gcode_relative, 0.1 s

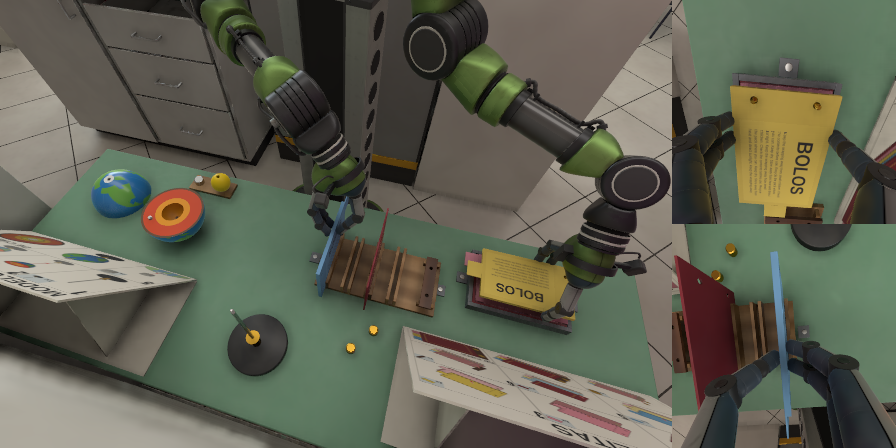R 372 252 109, 25 5 -97, 18 -98 0, 4, tips 0 -11 146, 12 10 147, -12 10 147. L 285 649 51, -1 -3 -100, 98 17 -1, 98, tips 0 56 145, 12 -59 146, -12 -59 147. Base. Camera 684 419 653, -49 -26 -83, -45 89 -1

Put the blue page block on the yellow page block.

T1 G91 G1 X0.0 Y0.0 Z0.0 A0.0 B0.0 C0.0 S0.5
T1 M100 (thumb) 0.0 5.2 -3.4
T1 M100 (index) 0.0 -4.0 -2.2
T1 M100 (middle) 0.0 -3.9 -2.2
T2 G91 G1 X0.3 Y-0.1 Z-3.4 A0.0 B0.0 C0.0 S82.9
